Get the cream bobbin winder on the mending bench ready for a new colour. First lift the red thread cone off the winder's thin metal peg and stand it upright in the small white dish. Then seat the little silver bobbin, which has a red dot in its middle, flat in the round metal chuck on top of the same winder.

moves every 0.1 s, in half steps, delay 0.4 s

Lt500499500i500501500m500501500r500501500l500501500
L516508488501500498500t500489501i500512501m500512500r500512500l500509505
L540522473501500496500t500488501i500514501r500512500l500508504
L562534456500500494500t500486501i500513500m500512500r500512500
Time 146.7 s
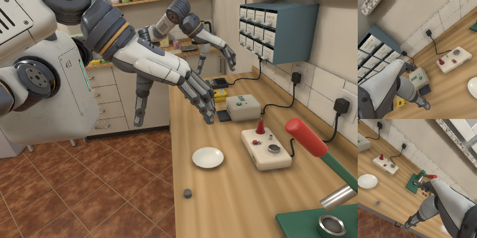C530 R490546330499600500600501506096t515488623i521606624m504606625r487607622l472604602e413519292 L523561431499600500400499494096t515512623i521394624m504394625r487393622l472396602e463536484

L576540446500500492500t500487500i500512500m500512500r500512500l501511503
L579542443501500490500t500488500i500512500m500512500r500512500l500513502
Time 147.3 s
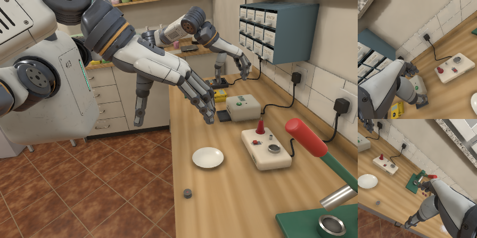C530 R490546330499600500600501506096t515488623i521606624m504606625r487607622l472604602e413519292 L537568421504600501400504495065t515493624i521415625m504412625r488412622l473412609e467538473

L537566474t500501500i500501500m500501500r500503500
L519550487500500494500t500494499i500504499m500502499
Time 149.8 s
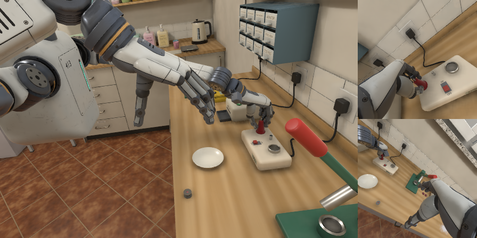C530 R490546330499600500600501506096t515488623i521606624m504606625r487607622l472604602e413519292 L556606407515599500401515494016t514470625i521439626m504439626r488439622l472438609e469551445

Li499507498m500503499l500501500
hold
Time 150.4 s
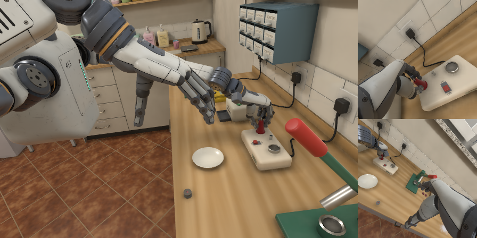C530 R490546330499600500600501506096t515488623i521606624m504606625r487607622l472604602e413519292 L556606407515599501401515494015t514469624i522440626m504438625r488445622l472443609e469551445

L500432500t502489497i499508498m500503499e508462515
L499428502e506462514
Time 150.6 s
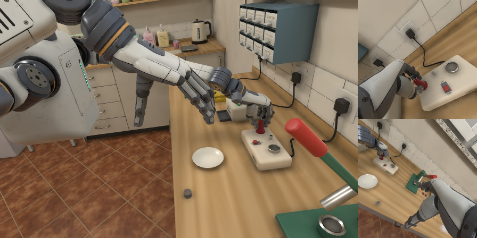C530 R490546330499600500600501506096t515488623i521606624m504606625r487607622l472604602e413519292 L556605407515599501401515494015t514469624i521440626m504438625r488445622l472444609e469551445

L478440491
L444462478t502488497
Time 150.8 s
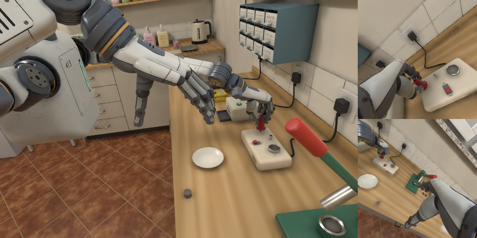C530 R490546330499600500600501506096t515488623i521606624m504606625r487607622l472604602e413519292 L556600407515599501401515494015t514469624i521440626m504438625r488445622l472444609e470549446

L420490469
L410514466
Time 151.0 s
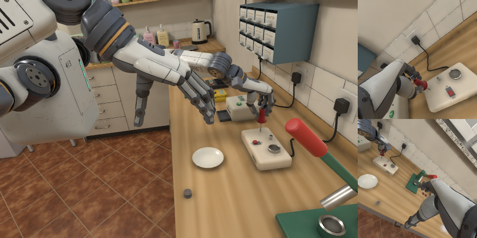C530 R490546330499600500600501506096t515488623i521606624m504606625r487607622l472604602e413519292 L556593407516599501401516494015t514469624i521440626m504439625r488445622l472444609e471545448

L405526462
L405528462e496516511
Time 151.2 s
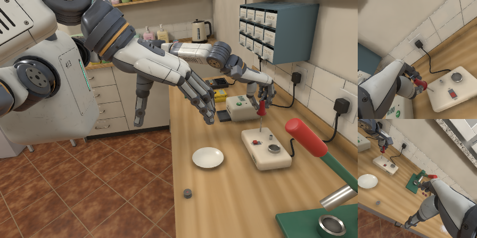C530 R490546330499600500600501506096t515488623i521606624m504606625r487607622l472604602e413519292 L555586407515599501401515494015t514469624i521440626m504439625r488445622l472444609e471542450

L407530462
L407536462
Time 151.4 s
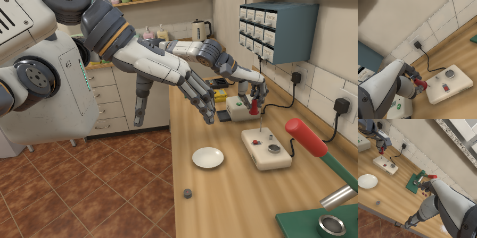C530 R490546330499600500600501506096t515488623i521606624m504606625r487607622l472604602e413519292 L544585402516599500401516494015t514469624i521440626m504439625r488445622l472444609e471543457

L415546465502500501500
L420558467
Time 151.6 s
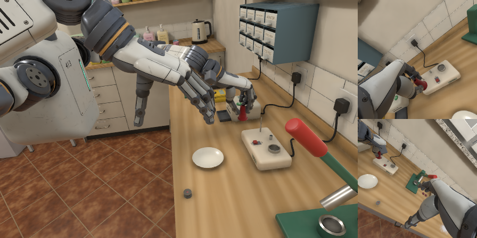C530 R490546330499600500600501506096t515488623i521606624m504606625r487607622l472604602e413519292 L536587399516599500401516494015t514469624i521440626m504439625r488445622l472444609e470545458

L443564476e491536481
L468566488e491530489
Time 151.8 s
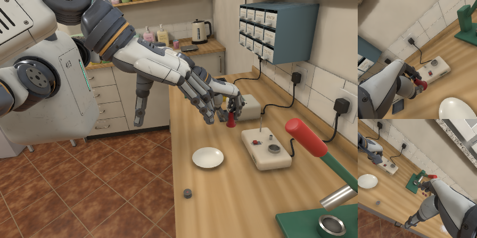C530 R490546330499600500600501506096t515488623i521606624m504606625r487607622l472604602e413519292 L526590395516599500401516494015t514469624i521440626m504439625r488445622l472444609e470546459

L485550495e494520494
L496522499
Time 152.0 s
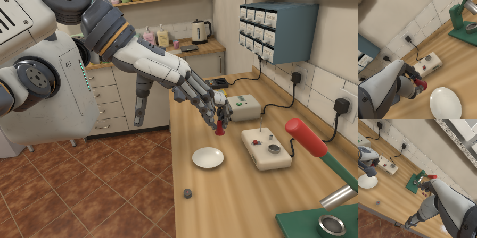C530 R490545330499600500600501506096t515488623i521606624m504606625r487607622l472604602e413519292 L516594392516599501401516494015t514469624i521440626m504439625r488445622l472444609e469550457

hold
hold
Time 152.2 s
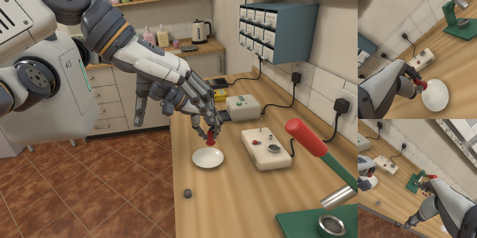C530 R490545330499600500600501506096t515488623i521606624m504606625r487607622l472604602e413519292 L509603389516599501401516494015t514469624i521440626m504439625r488445622l472444609e468556455

hold
hold
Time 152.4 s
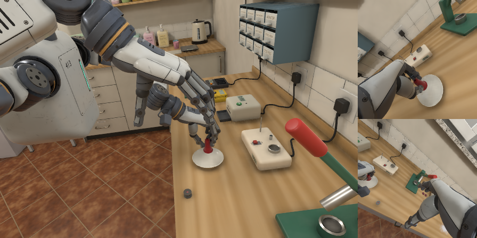C530 R490546330499600500600501506096t515488623i521606624m504606625r487607622l472604602e413519292 L507607388516599501401516494015t514469624i521440626m504439625r488445622l472444609e467557455

L499516497
L497530495
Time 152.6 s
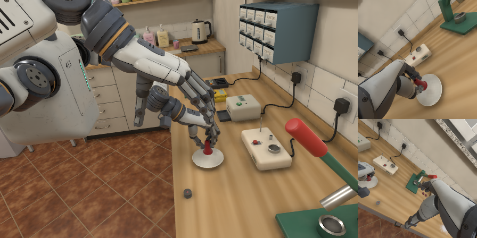C530 R490546330499600500600501506096t515488623i521606624m504606625r487607622l472604602e413519292 L507607388515599501401515494015t514469624i521440626m504439625r488445622l472444609e467557455

L497534497
L498528499
L500520500
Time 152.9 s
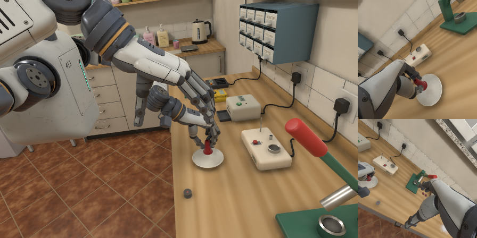C530 R490546330499600500600501506096t515488623i521606624m504606625r487607622l472604602e413519292 L507608388516599501401516494015t514469624i521440626m504439625r488445622l472444609e467557455

L501514498
hold
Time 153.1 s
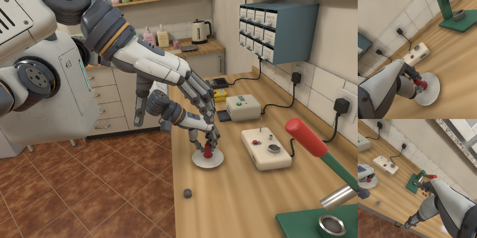C530 R490546330499600500600501506096t515488623i521606624m504606625r487607622l472604602e413519292 L507611388515599501401515494015t514469624i521440626m504439625r488445622l472444609e467558454

L498506499
hold
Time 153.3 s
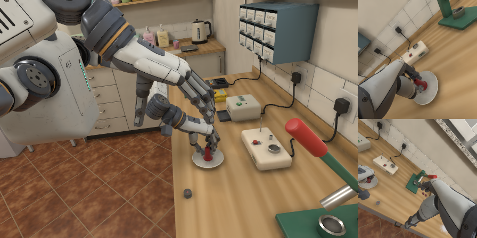C530 R490546330499600500600501506096t515488623i521606624m504606625r487607622l472604602e413519292 L507614388515599501401515494015t514469624i521440626m504439625r488445622l472444609e466560454

hold
R501506503t500505501i500495501m500494500r500494500l500496502 L498502499499498502500t502492498i500507498
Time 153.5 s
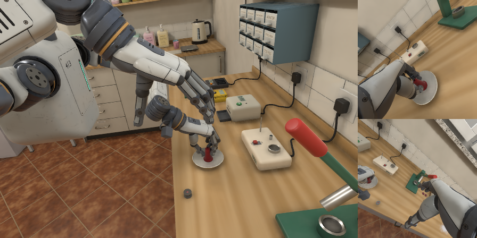C530 R490546330499600500600501506096t515488623i521606624m504606625r487607622l472604602e413519292 L507615388516599501401516494015t514469624i521440626m504438625r488445622l472444609e466561454

R501512504500498500500t500512501i500488501m500488500r500488500l500491505 L500500500t501497499i500502499m500501499
R500520508t500512501i500486501m500488500r500488500 L500500500t500501500i500499500m500499500r500499500l500499500
R498524512500496500500t500512500i500489500m500488500r500488500l501494503 L498496499t500503500i500497500m500497500r500496500l500496500
R499534516500494500500t500512500i500489500m500488500r500488500l501491503e503518497 L498480499t500505500i500495500m500495500r500494500l500494500
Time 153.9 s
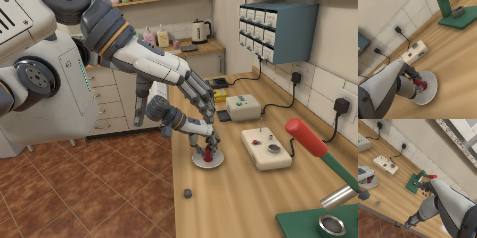C530 R490546330499600500600501506096t515488623i521606624m504606625r487607622l472604602e413519292 L507615388516599501401516494015t514469624i521440626m504438625r488445622l472444609e466561454

R500542519500494500500t500512500i500489500m500488500r500488500l501490502 L500460500t501516500i499482499m500485500r500482500l500480500
R500558527500492500500t500512500i500489500m500488500r500488500l500488501 L500436500t501517500i500480499m500485500r500477500l499481501
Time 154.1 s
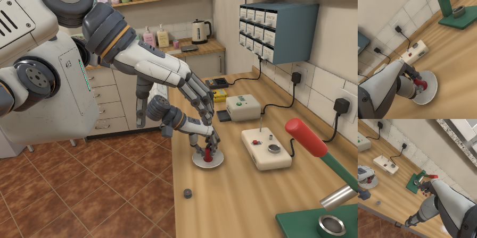C530 R490547331499600500600501507085t515497624i521596626m504598625r488598622l472598606e414521291 L507615388515599501401515494016t514469624i521439626m504438625r488445622l472444609e466561453

R498572533501488498500t500505500i500499500m500499500r500495500 L500422506i500486499m500487500l500487500e514462509
R499580537501484498500t501516498i500493499m500496499r500496500l500494500 L497422529t501505500r500490500l501490499e511458531
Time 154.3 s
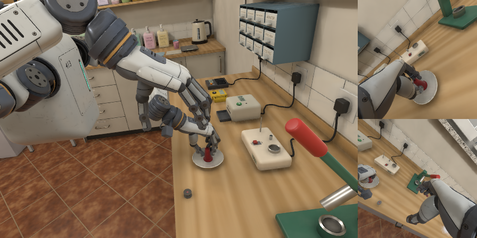C530 R490550332499600500600501509072t515503624i521589626m504591625r488591622l472595607e414523291 L507614388515599501401515494019t514471624i521438626m504436625r488443622l472441609e466560454

R498584539501482498500t500500499i500498500m500499500 L494428553501500504500e505464552
R499590544500482500500t501511498i500490499m500493499 L491442575500500506500r500498500e496470574
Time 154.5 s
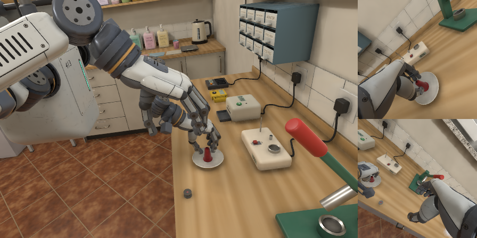C530 R490554334499600500599501510060t515509624i521583626m504584625r488584622l473588609e414524291 L507610388515599501401515494030t514476624i521432626m504431625r487437622l472435609e466559454

R499590544501482498500t499495501i500501500m500498500 L490460587500500506500e486476586
R498592541501480498500i500502500 L490468591500500506500e476480589
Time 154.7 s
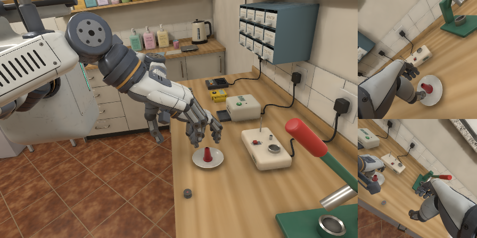C530 R489564338500600500599500516050t515515624i521580626m504580625r488579622l473581609e414524291 L507600389515599501401515494054t514488624i521418625m504420625r488420622l472422610e468553457

R496594539501480498500 L489472595500500508500e467478592
R498594533500482500500t500498500 L489474595500500508500
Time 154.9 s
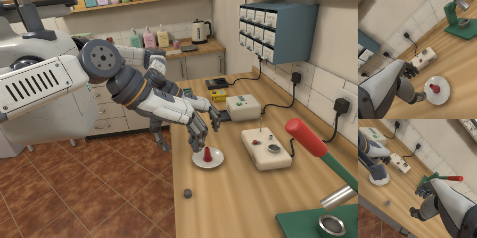C530 R489573343500600500597500523042t515520623i521576625m504578625r488577622l473579609e416529291 L506592396513599501401513493055t515488624i521418625m504418625r487418622l473417609e468549465

R500592527500486500500 L490476591500500506500
R500580519501488498500 L492478579500500506500
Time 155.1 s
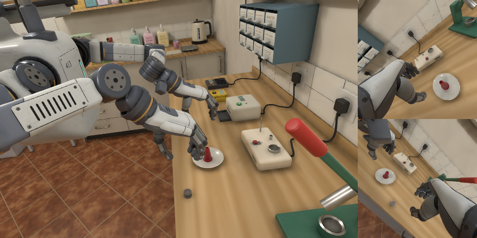C530 R489581347500600500596500528036t516523623i521573625m504575625r488577622l473579609e418532291 L505589403512599501401512493055t515488624i521418625m504418625r487418622l473416609e467548469

R499566510501492498500 L492482567
R499538504500496500500 L496488541
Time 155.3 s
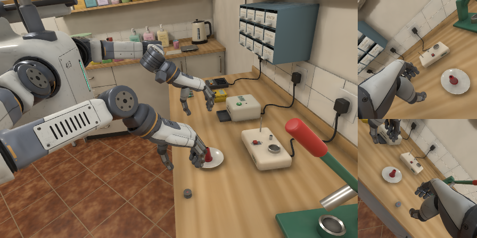C530 R489591351501600500594499535043t515518624i521576625m504576625r488577622l473579609e420538291 L504586413509600500401509494055t515488624i521418625m504418625r487417622l473416609e464546479

R499512502
L500500500
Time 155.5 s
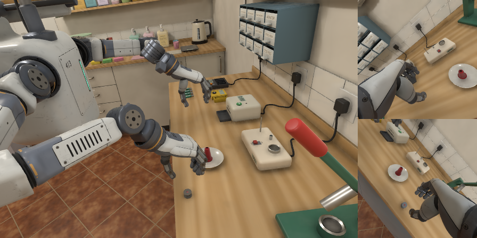C530 R489603355501600501591499542044t515518624i521576625m504576625r488577622l473579609e422548293 L503583425507600500400507494055t515488624i521418625m504418625r487417622l473416609e456543492

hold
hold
